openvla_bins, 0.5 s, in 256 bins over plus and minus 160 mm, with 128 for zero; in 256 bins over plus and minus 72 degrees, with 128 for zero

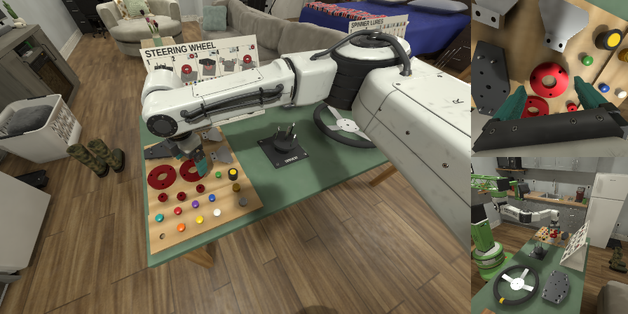R -138 17 486, 0 63 78, 80 47 -38, 94. Base. Camera 436, 0 -63 -78

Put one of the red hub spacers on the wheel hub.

128 143 146 129 127 128 203 128 128 128
